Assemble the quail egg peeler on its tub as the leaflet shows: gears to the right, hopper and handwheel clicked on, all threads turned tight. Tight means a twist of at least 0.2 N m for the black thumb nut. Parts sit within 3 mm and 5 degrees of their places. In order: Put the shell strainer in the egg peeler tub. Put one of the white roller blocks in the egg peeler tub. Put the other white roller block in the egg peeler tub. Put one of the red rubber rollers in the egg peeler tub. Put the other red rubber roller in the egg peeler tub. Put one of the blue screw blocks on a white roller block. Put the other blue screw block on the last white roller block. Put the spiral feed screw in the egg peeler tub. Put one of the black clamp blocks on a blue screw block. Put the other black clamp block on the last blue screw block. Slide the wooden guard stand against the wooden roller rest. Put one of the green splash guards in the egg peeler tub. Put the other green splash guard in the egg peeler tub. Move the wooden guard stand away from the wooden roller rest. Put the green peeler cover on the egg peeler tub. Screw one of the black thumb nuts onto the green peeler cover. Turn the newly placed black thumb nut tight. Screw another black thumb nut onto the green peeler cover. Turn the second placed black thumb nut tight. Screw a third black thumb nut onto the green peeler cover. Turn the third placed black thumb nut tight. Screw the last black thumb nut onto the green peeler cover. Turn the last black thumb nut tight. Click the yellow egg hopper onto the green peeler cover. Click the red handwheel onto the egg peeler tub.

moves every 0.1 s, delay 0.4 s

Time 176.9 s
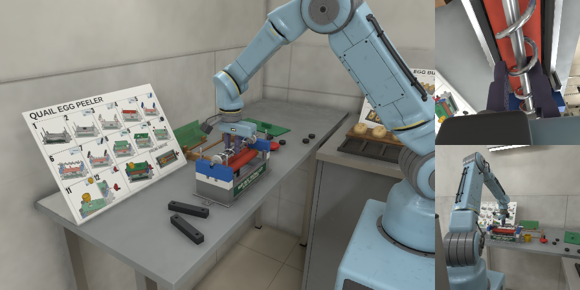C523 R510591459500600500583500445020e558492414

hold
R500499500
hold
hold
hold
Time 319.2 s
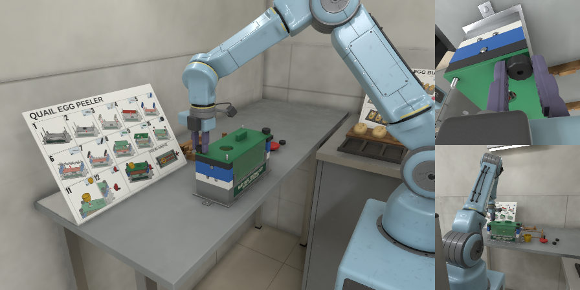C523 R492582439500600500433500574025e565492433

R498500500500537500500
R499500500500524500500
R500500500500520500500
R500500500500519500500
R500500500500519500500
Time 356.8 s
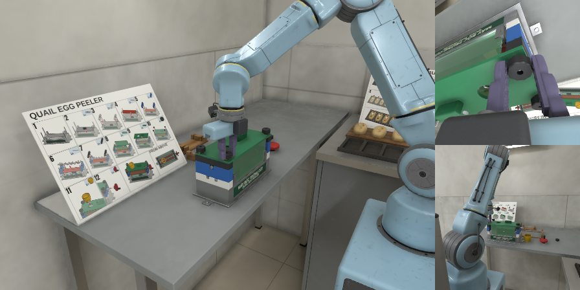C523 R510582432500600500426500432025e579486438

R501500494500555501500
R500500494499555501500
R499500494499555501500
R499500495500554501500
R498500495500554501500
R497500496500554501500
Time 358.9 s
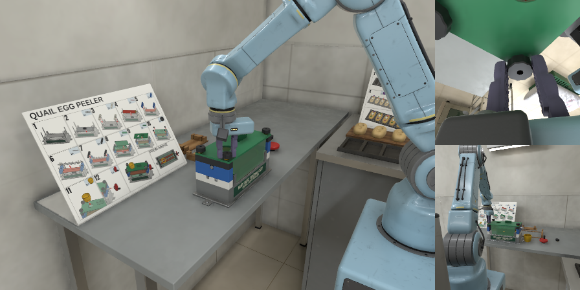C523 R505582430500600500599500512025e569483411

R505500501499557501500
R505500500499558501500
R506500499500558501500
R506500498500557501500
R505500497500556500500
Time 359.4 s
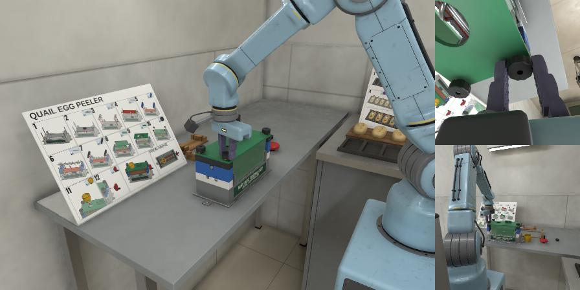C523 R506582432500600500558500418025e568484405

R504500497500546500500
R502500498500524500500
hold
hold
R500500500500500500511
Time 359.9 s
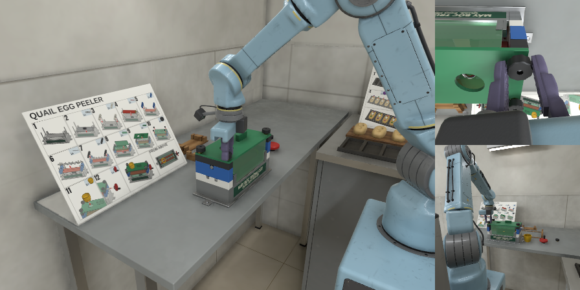C523 R509582432500600500457500410025e566484397

hold
hold
hold
R499500500500497500500
R497500502500478500500
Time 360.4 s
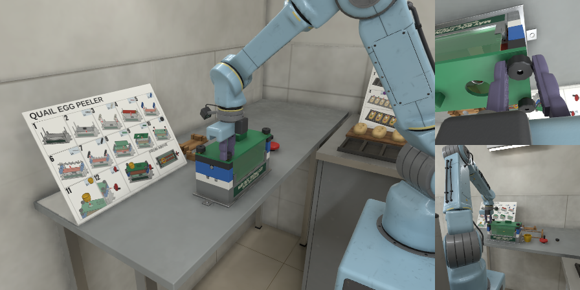C523 R510582432500600500446500416029e566485395

R495500504500456500500
R494500504500445500500
R493500501500443500500
R492500499500443500500
R492500497500443500500
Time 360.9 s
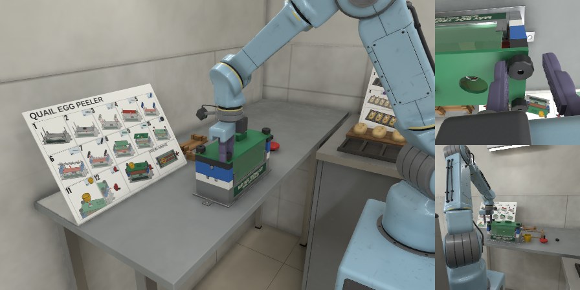C523 R509582433500600500466500406036e566484396

R493499496500443500500
R495499494500443500500
R497500493500444499500
R498500492501443499500
R499500492501443500500
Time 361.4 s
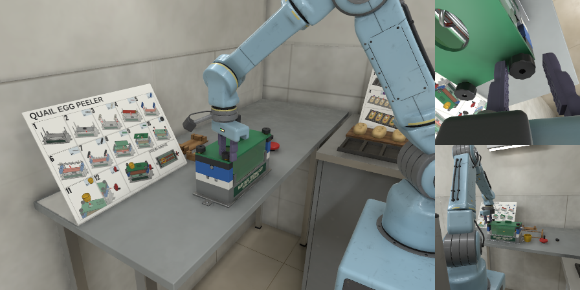C523 R505582432500600500567500425036e567484405

R501500492500443500500
R503500493500443500500
R504501494500443500500
R506500494500444499500
R507500496501444499500e508498514
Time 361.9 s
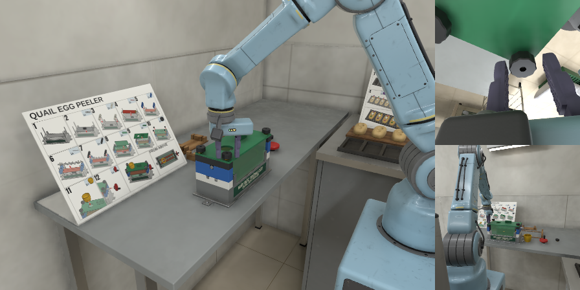C523 R504582428500600500597500523036e569484410

R507500497501444500500e509498514
R507500499500446500500
R507500500500445500500
R507500502500446500500
R507500504500446499500
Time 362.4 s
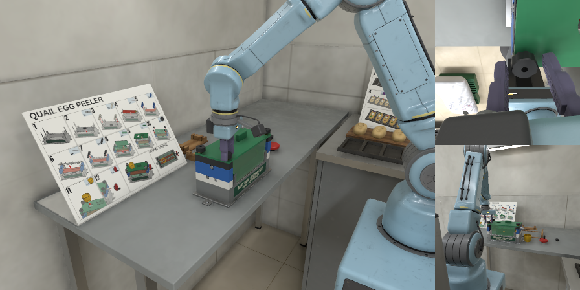C523 R507582426500600500527500596036e573483417

R506501505500446499500
R505501506500446500500
R504500507500446500500
R502500507500446500500
R500500507500446500500
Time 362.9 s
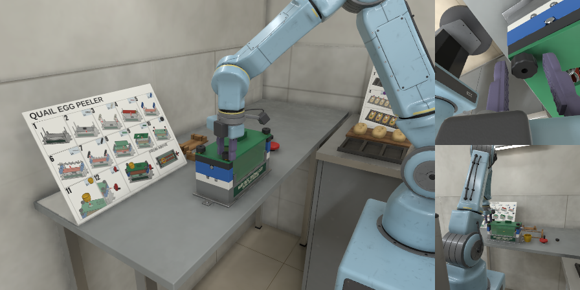C523 R511582426500600500431500573036e577482423

R498500507500446500500
R496500506500446500500
R495500504500455500464
R497500502500476500500
R498500500500493500500
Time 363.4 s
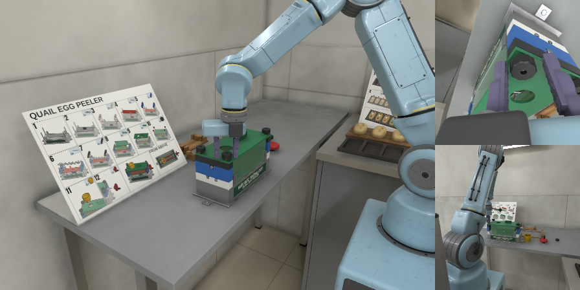C523 R512582430500600500402500479036e580484432

hold
hold
hold
hold
hold
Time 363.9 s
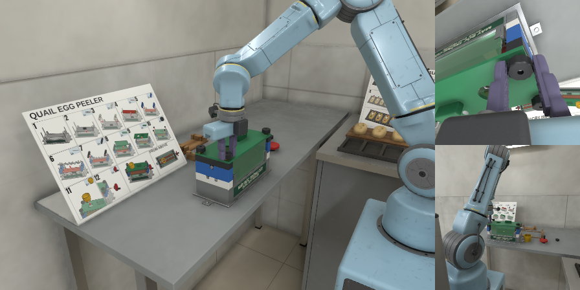C523 R510582432500600500426500432026e580487438

R501500497500523500500
R502500495500546500500
R501500494500554500500
R500500494500554500500
R499500494500555500500
R498500495500554501500
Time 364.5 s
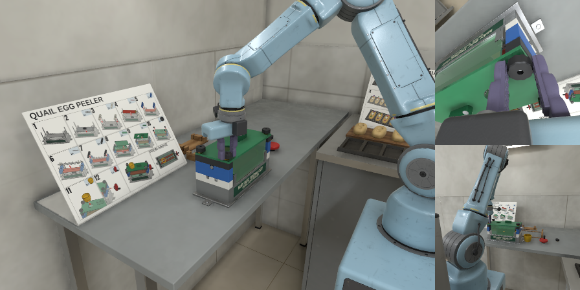C523 R511582431500600500412500452025e579486437

R498500495500553501500
R497500496500554501500
R496500496500555500500
R496500497500554500500
R496500498500555500500
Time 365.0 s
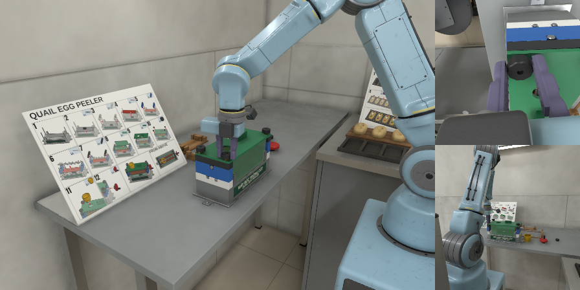C523 R510582428500600500413500549025e578483427

R496500499500555500500
R496500500500555500500
R496500501500556500500
R496500502500557500500
R497500503499557500500
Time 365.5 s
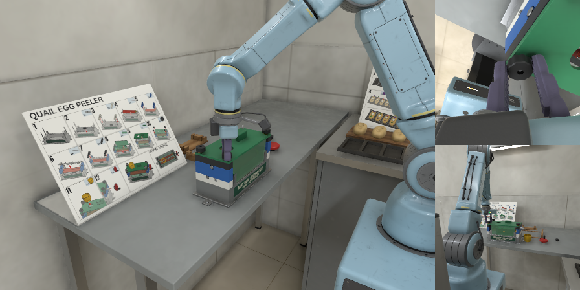C523 R508582426500600500497500600025e574483420

R498500504499558500500
R499500505499558500500
R500500505499557501500
R501500505499558501500
R502500504499556501500e498500492
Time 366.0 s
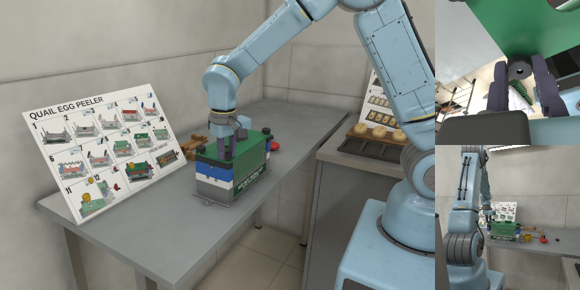C523 R505582428500600500586500552025e571483413

R504500504499557501500e499500492
R505500503499557501500e499500490
R505500502500557500500
R506500501500557500500
R506500500500557501500
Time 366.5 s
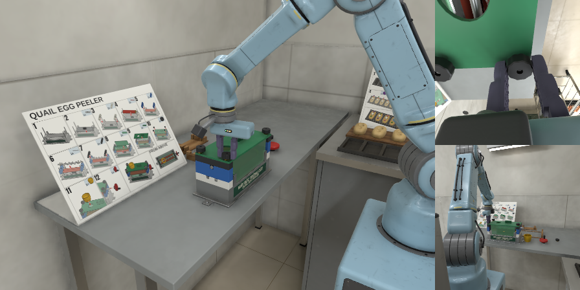C523 R505582431500600500586500449025e568484408

R507500499500557501500
R506500497499557501500
R505500497499546500500
R503500498500524500500
hold
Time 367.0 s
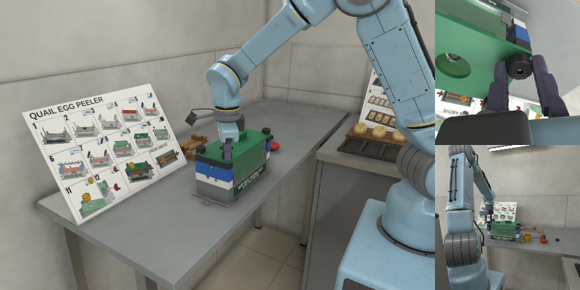C523 R508582433500600500496500400025e567484401

hold
R501500499500500500511
hold
R500500499
hold
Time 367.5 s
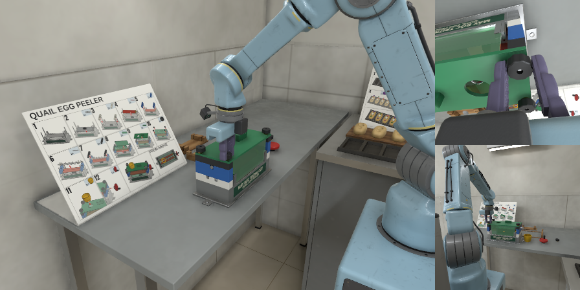C523 R509582432500600500446500416025e566485395

R499500500500496500500
R498500502500478500500
R495500504500456500500
R493500504500444500500
R492500502500442500500
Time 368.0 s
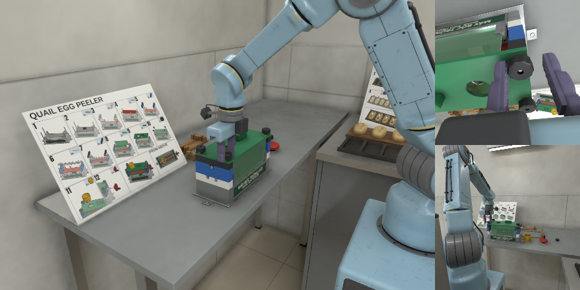C523 R510582432500600500446500416036e566484395

R492500499500444500500
R493500497500443499500
R494500495501443500500
R495500494500443500500
R496500493500443500500
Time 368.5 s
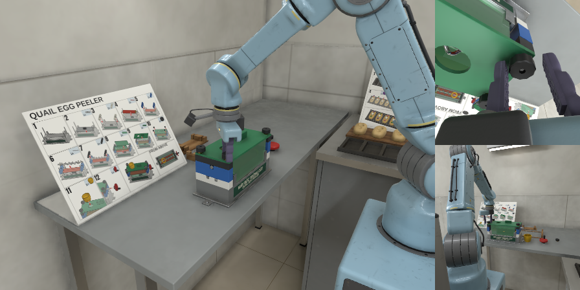C523 R507582433500600500529500404036e567484402

R497500493501443500500
R500500492501444500500
R502500492500443499500
R503500493500443499500
R504500494501443500500
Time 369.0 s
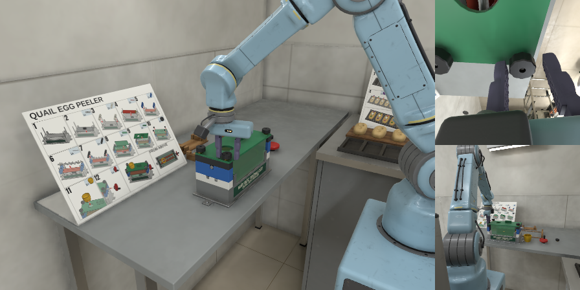C523 R504582430500600500598500480036e568484409

R505500494501444500500e508498513
R506500495500444499500
R507500498500444499500
R508500499500446500500
R508500500500445500500
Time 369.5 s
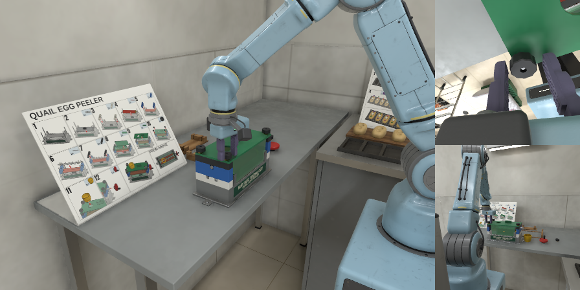C523 R505582426500600500564500577036e571483414

R507500502500446500500
R506500504500446500500
R506500505501446500500
R505501506501446500500
R504501506500446499500
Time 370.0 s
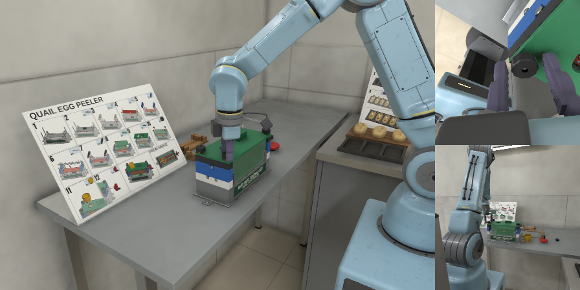C523 R509582425500600500466500594036e575482421

R502500507500446499500
R500500508500446500500
R498500507500446500500
R496500506500446499500
R495500504500455499464
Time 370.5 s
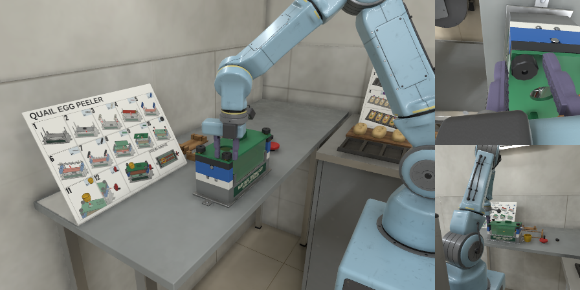C523 R512582428500600500402500519036e579483428

R497500502500475500500
R498500500
hold
hold
hold
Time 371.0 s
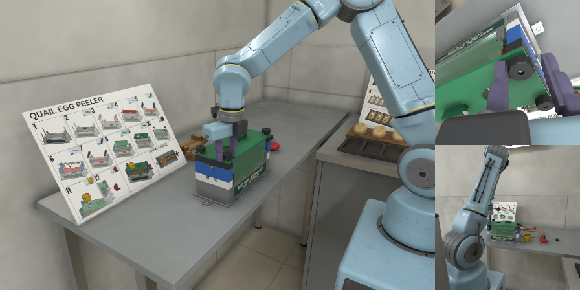C523 R511582432500600500425500434030e579486437

hold
hold
R500500497500523500500
R501500495499546500500
R501500494499554501500
R500500494500555501500
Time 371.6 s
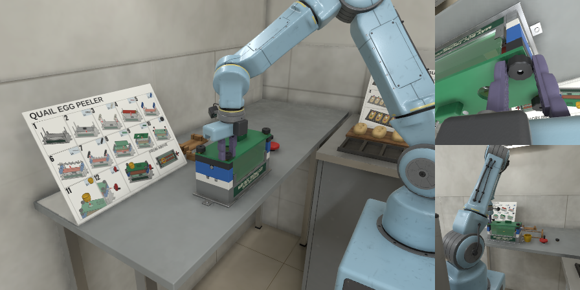C523 R510582432500600500426500432025e579487438

R499500494500555501500
R498500494500555501500
R497500495500555501500
R497500495500555501500
R496500496500553501500
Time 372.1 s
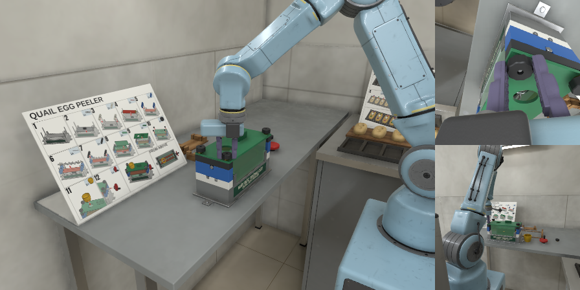C523 R511582429500600500401500510025e578484431

R496500497500554500500
R495500498500554500500
R495500499500554500500
R495500500500555500500
R496500501500557500500
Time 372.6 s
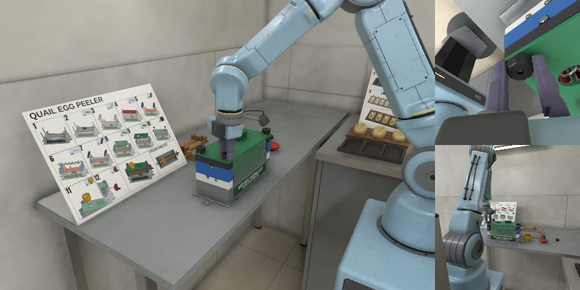C523 R509582427500600500457500590025e576483422

R496500502500557500500
R497500503500557500500
R498500504499557500500
R498500505499557501500e496501493
R499500504500551501500e497501494
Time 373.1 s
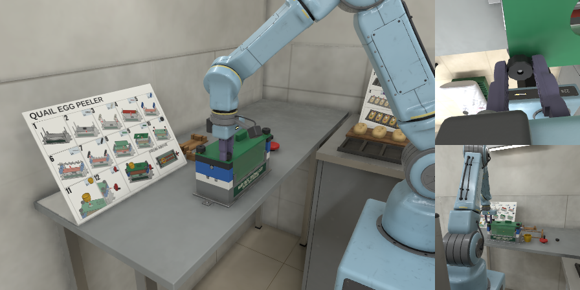C523 R506582427500600500557500582025e572483416

R501500499500486500500e501500501
R501500497
hold
hold
hold
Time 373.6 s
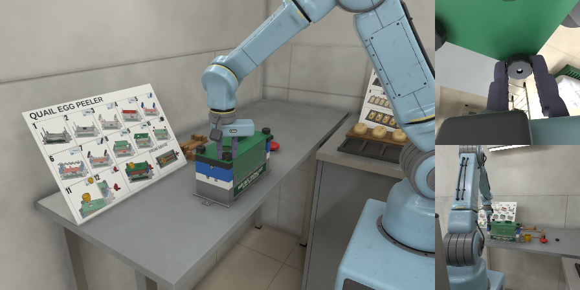C523 R505582429500600501600500506025e569484411

R500500501500509500500
R500499502500518500500
R500499503500523500500
R500499503500524500500
R500499503500524500500
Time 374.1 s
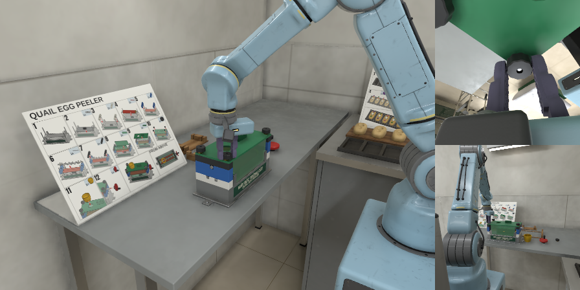C523 R505582428500600500594500533025e570483412

R501499503500524500500
R501499502500519500500
R501499502500513500500
R501499501499510500500
R501499501499510500500
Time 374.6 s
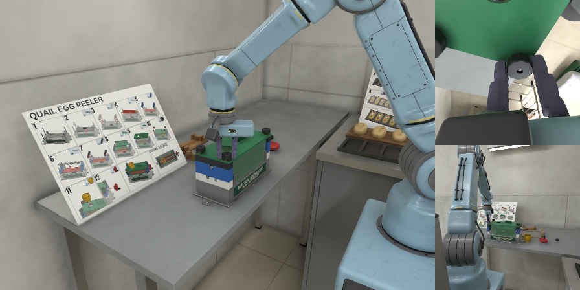C523 R505582430500600500600500493025e569484409

R501500501500509500500
R501500501500509500500
R501500501500509500500
R502500501500509500500
R502500500500509500500
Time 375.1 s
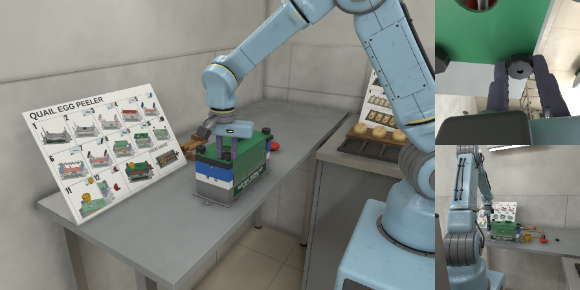C523 R505582430500600500596500472025e568484408

R502500500500509500500
R502500500500508500500
R502500501500509499500
R502500501500515499500
R502500501500519500500
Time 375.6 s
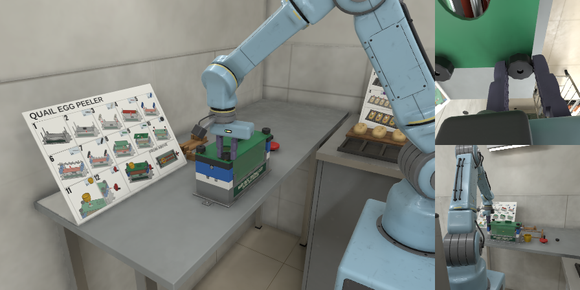C523 R505582431500600500591500459026e568484407

R502499501500513500500
R501500500500505500500
hold
hold
R502500500500510500500
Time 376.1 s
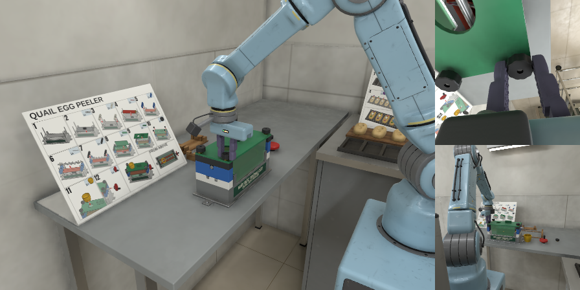C523 R505582431500600500578500438025e567484406

R502500501500520500500
R503500501500524500500
R503500501500523500500
R502500500500515500500
hold
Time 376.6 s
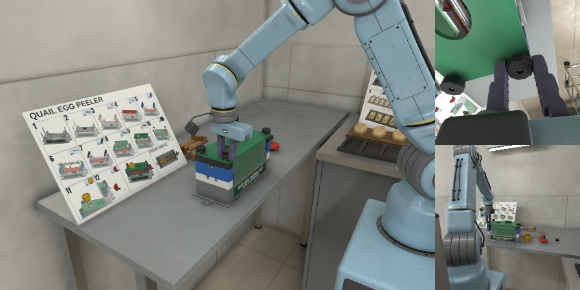C523 R505582432500600500571500430025e567484405

R501500499
hold
R500500500500500500500
hold
hold
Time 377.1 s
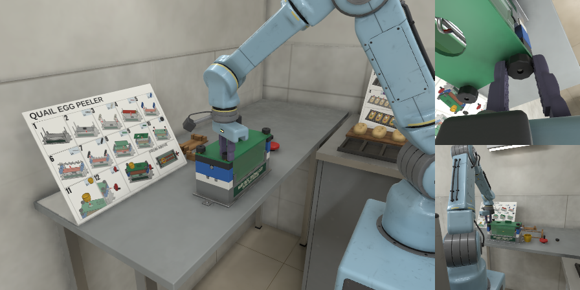C523 R506582432500600500551500414026e567484403

hold
R500500500500500500510
R500500500500500500508
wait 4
R500492500500501500500
R501485502499500500500
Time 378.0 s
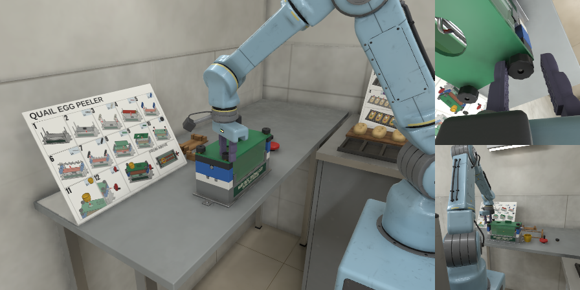C523 R506582432500600500551500414034e567484403

R504483507500495500500
R508486515500488500500
R512490524500479500500
R517494532500473500500
R519496536500469500500
R519496537500468500500
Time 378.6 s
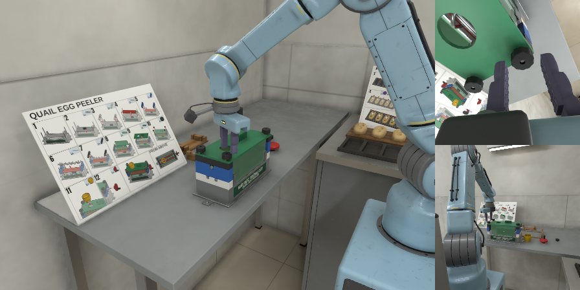C523 R507577435500600500556500417034e569483404

R520496537500467499500
R520496537500467499500
R520497537500467500500
R520498537500468500500
R519498537501468500500
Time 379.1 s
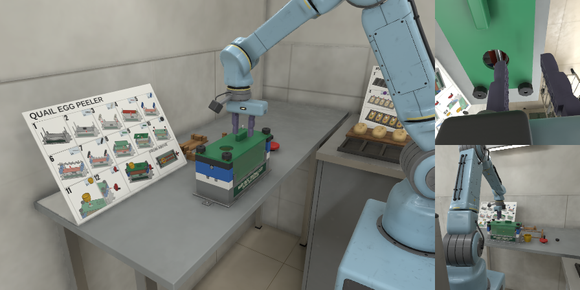C523 R516573453500600500590500457034e575481413

R519499538501467500500
R520500538500467500500
R520501537500468499500
R520500537500468500500
R521500538500467500500
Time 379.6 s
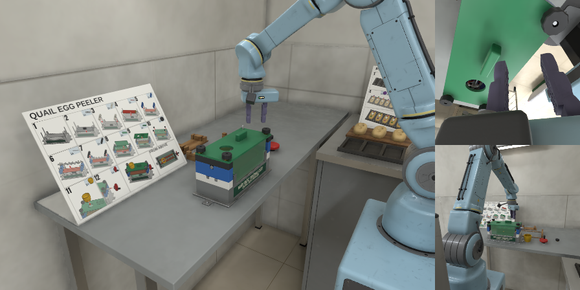C523 R527572473500600500598500518034e580481424

R520500538500467500500
R519501537500467500500
R520503536501467500500
R519506535501468500500
R518511534500467500500
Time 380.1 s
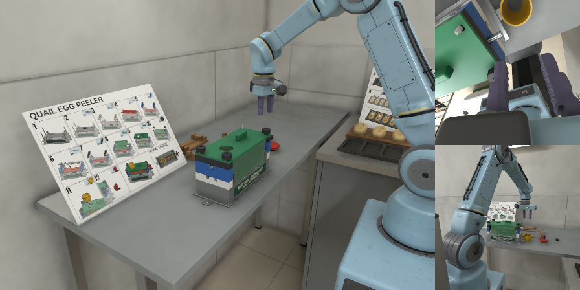C523 R538572494500600499570500571034e584484436

R517516534500467500500
R517521532500467500500
R516523530500467500500
R516525530500467500500
R516526530501468500500
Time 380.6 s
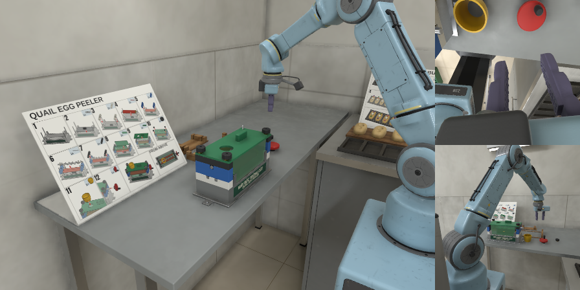C523 R548576514500600499515501599034e589490450

R516526529501468500500
R516525530500468500500
R515524529500470500500
R513522525500472500500
R510516518500479500500
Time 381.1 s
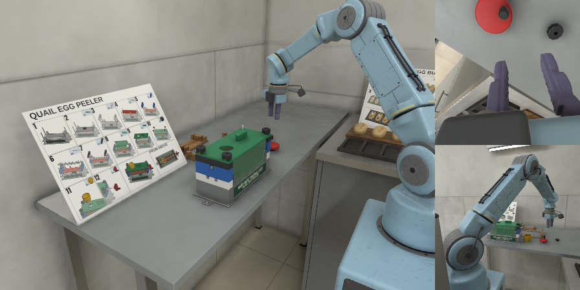C523 R556589530500600500455500590034e594500466

R507510512500487500500
R503504505
R500501501500498500500
hold
R500500500
